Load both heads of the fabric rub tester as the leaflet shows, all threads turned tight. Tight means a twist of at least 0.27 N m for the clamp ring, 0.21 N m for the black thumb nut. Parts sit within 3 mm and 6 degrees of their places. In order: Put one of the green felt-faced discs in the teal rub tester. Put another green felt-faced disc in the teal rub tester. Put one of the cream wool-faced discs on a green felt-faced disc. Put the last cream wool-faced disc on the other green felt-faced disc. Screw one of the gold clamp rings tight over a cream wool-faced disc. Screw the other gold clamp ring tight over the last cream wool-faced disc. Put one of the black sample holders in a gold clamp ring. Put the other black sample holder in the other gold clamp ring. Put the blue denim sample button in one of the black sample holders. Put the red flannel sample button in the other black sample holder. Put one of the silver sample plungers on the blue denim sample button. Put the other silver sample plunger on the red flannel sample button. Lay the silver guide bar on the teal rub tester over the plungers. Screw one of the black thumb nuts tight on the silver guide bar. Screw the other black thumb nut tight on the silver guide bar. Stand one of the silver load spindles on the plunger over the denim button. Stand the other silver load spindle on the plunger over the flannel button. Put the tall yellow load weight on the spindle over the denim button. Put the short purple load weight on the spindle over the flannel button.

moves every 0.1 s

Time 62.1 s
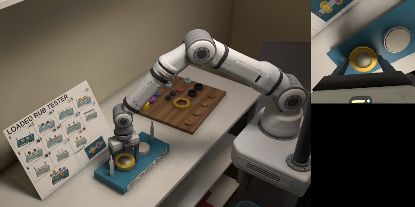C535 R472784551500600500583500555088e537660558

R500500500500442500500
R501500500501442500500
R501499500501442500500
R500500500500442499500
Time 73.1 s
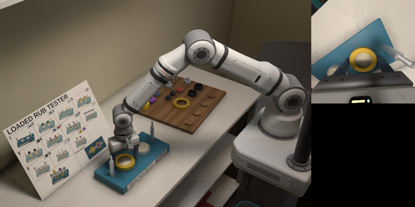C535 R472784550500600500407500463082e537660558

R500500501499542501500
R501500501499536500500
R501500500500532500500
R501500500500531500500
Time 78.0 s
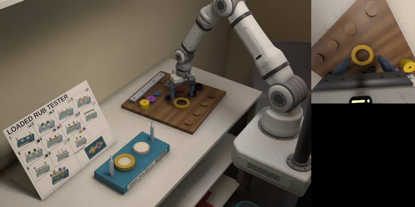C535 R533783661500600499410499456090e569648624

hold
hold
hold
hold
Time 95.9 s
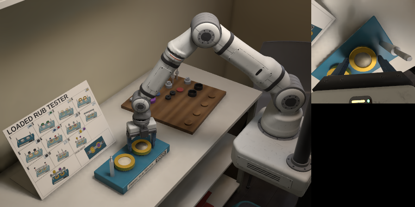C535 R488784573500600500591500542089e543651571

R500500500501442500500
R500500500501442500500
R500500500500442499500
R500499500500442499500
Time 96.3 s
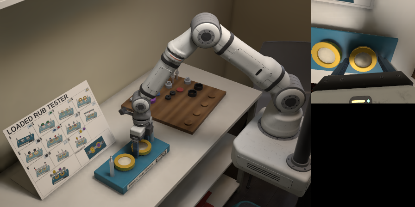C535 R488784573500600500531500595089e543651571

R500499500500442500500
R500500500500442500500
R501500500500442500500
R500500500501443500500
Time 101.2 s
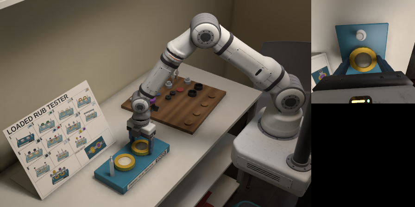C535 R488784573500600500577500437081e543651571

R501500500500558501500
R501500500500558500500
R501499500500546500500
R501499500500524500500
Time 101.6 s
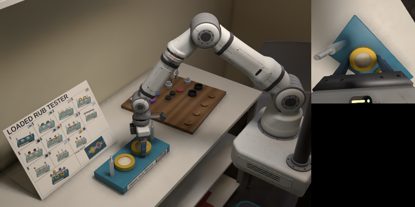C535 R488784573500600500518500402081e543651571

hold
hold
R501499500500500500510
R501499500500499500507
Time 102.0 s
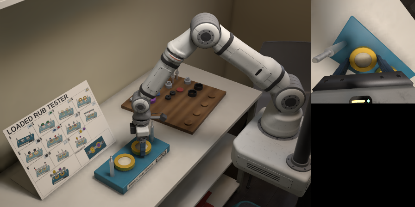C535 R488784573500600500515500401086e543651571

hold
hold
R500500500500497500500
R500500500500478500500
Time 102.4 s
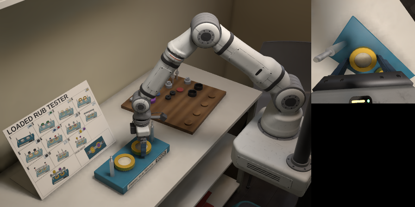C535 R488784573500600500520500402088e543651571

R500500500501456500500
R500500500501444500500
R500500500500442500500
R500500500500442499500
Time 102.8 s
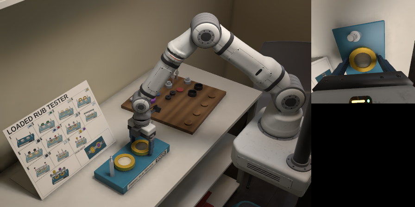C535 R488784573500600500583500444088e543651571

R500500500500442499500
R500500499500442500500
R500499500500443500500
R500499500500443500500
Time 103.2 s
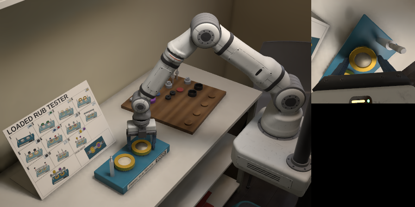C535 R488784573500600500597500523088e543651571

R500500500501442500500
R500500500501442500500
R500500500500442500500
R500499500500442500500
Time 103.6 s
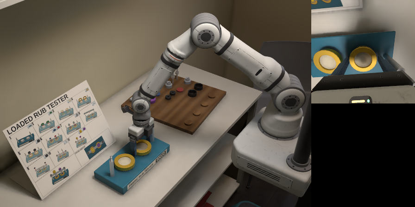C535 R488784573500600500549500587088e543651571

R500500500500442500500
R500500500501442500500
R500500500501442500500
R501500500500442499500
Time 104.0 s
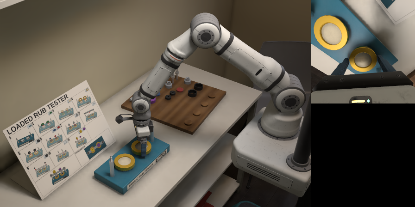C535 R488784573500600500470500595088e543651571

R501499500500443499500
R500500500500443500500
R500500500500442500500
R500500500501442500500
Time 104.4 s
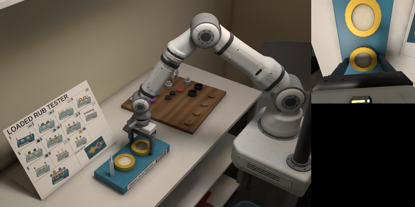C535 R488784573500600500410500543088e543651571

R500499500501442500500
R500499500500442500500
R500500500500442500500
R500500500500442500500
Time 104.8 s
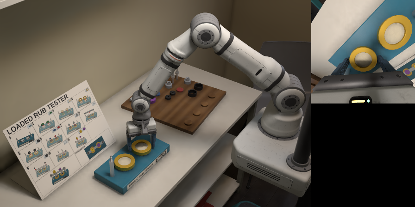C535 R488784573500600500407500463088e543651571

R500500500500442500500
R500500500500442500500
R500500500500446500500
R500500500500465500500
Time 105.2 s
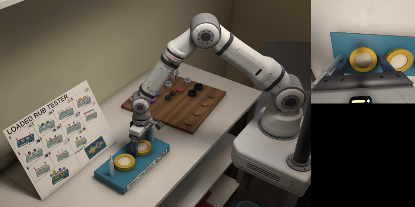C535 R488784573500600500460500408088e543651571

hold
hold
R501499500500500500487
hold
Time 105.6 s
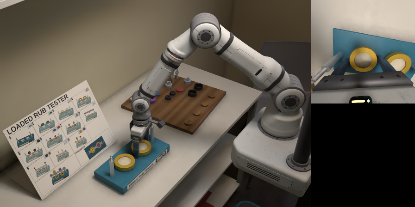C535 R488784573500600500465500406088e543651571

hold
R500500500
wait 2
R500500500500503500493
R500500500500519500504
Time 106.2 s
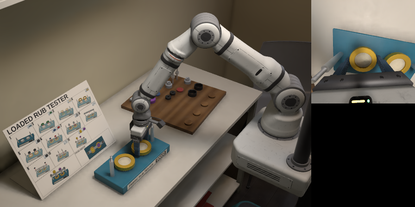C535 R488784572500600500464500407081e543651571

R500500500500535500500
R500500500500544500500
R500500501500546500500
R500500501500546500500
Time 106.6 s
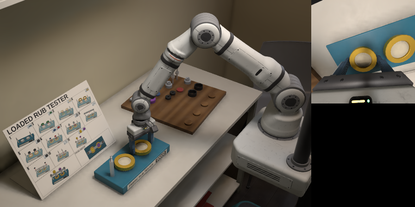C535 R488784572500600500420500441081e543651571

R500500501500546500500
R500500501500546500500
R501500501500545500500
R501500501500539500500
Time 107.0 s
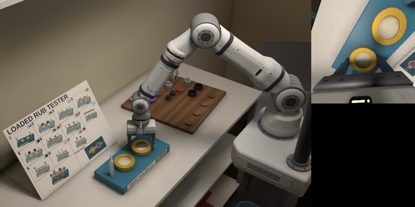C535 R488784572500600500400500493081e543651571

R501500501500534500500
R501500501500532500500
R501500501500531500500
R501500500500531500500
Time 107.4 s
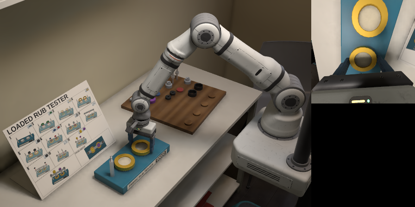C535 R488784573500600500410500543082e543651571

R501500500500529500500
R501500500500519501500
R500500500500509500500
R500500499500503500500
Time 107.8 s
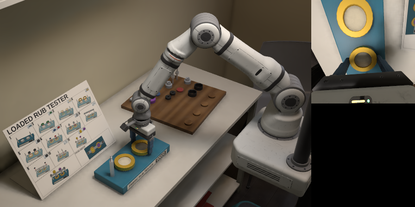C535 R488784573500600500425500566082e543651571

hold
R500500500500501500510
R500500500500501500508
hold
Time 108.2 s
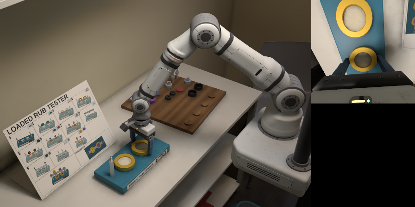C535 R488784573500600500425500566089e543651571

hold
hold
hold
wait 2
R500491500
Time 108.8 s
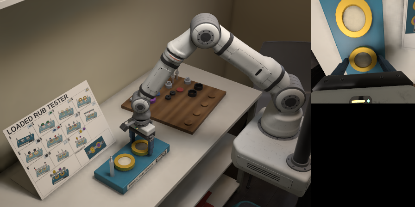C535 R488784573500600500426500567090e543651571

R500480500500500500466
R501465500
R502456502
R507456513
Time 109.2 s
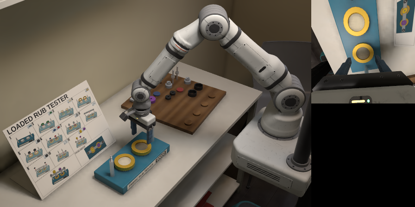C535 R488772573500600500426500567073e549643571

R514464526500499500500
R521481539
R526497546500499500500
R528507549500499500500
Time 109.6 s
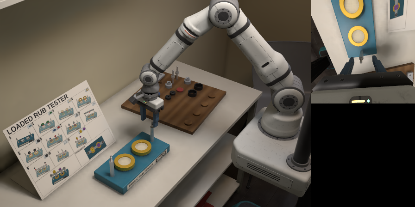C535 R497764590499600500425500566056e557636578

R528508550500498500500
R528508549
R527508549501499499500
R527508550501499499500
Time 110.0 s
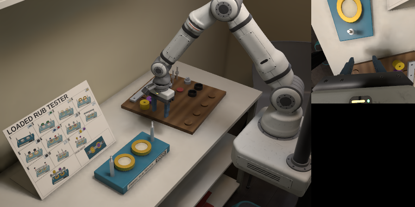C535 R508767610500600500423500564056e561635589

R528508550501498500500
R528508549
R528508549500499500500
R527508549500499499500
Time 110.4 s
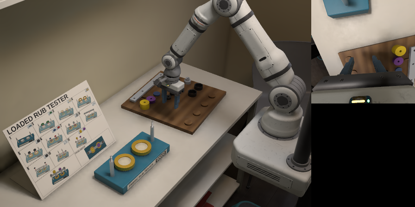C535 R520770631500600499422500563056e565636601

R527508550501498499500
R528508550
R528508549501499500500
R528508549500499500500
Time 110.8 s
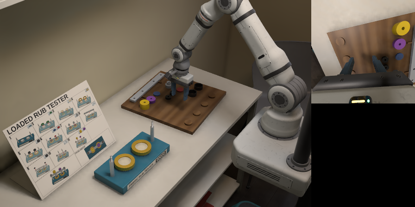C535 R529773649500600500421500561056e570639614

R527507549500499500500
R527508549501499500500
R528508549501498500500
R527508548
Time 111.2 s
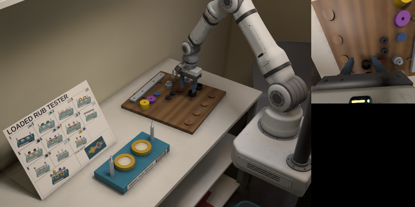C535 R542777672500600500419500559056e576644626

R525509544
R517513530
R508517515500499499500
R502512504
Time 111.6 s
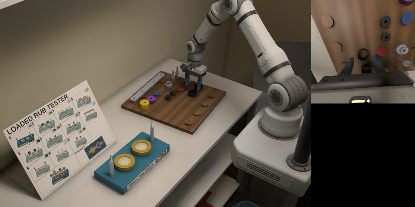C535 R548783682500600499419501558056e579650635

hold
hold
R500500500
hold
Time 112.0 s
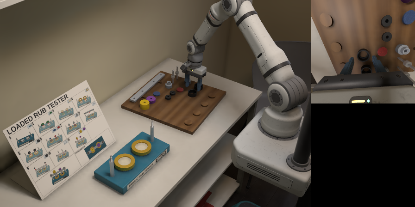C535 R548783682500600500419500558056e579651635

hold
hold
R499509500
R499518500
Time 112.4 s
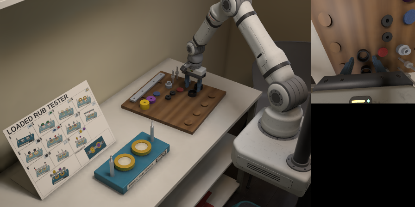C535 R548786682500600500419501558056e578652636

R499520500
R500513500
R500507500
R500503500
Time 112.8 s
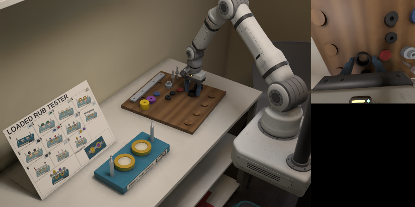C535 R547791683500600500419500558056e576656638

hold
hold
R500500500500500500479
hold
hold
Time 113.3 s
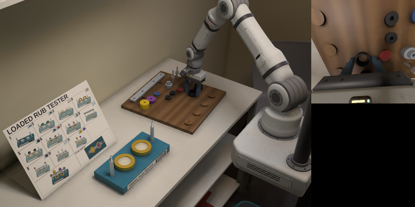C535 R547791683500600500419500558049e576657638

hold
hold
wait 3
R500491500
R499482497
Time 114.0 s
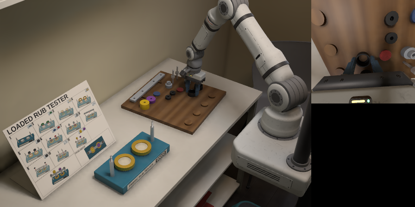C535 R547790683500600500419501558044e577656638

R492475485
R483475471
R476478459500500500500
R473481454
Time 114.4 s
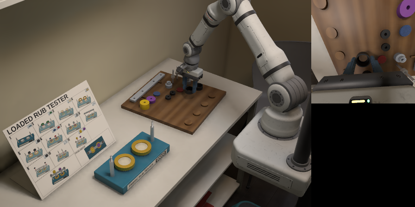C535 R541780672500600500419500558044e575647629

R472483451
R471484451
R471484451
R471484451
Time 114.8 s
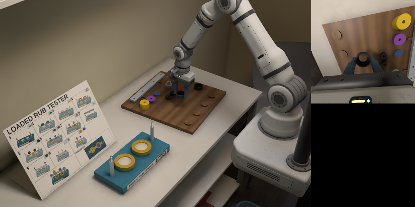C535 R530774652500600500419500558044e570640616

R472484451
R472484451
R472484451
R471484451
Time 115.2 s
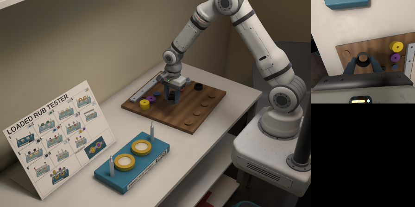C535 R519767632500600500419500558044e567635602

R471484451
R471484451
R472484451
R472485451
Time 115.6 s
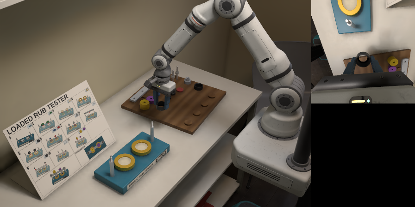C535 R507761611501600500419500558044e564633590

R472485452
R471484452500500501500
R471484451
R472484451
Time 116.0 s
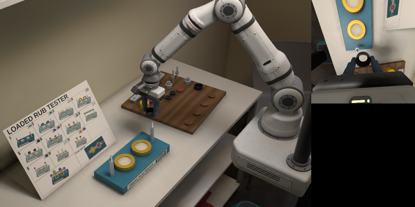C535 R495754591500600501419500558044e562632579

R471484451
R471484451
R472484451
R472486451
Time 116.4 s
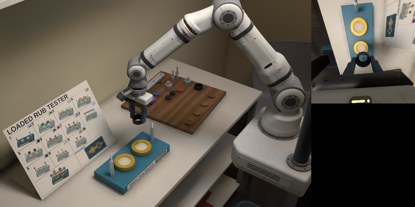C535 R484748571500600501419500558044e559634569

R471493452
R473504454
R480525466
R489544480
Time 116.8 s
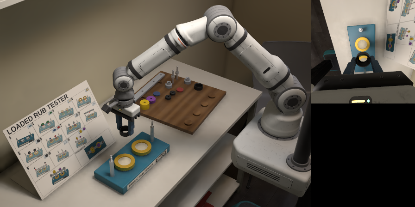C535 R473749553500600501419500558044e551641561

R495554492
R498553498
R501543500
R501531500
